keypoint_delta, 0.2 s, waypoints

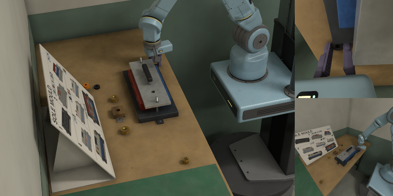R -27 1091 1609, -1 100 0, -92 -1 -39, 21. Base. Camera 1106, -3 62 79, 100 4 0

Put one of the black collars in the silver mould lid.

R500472499480499493520499509 B500500500
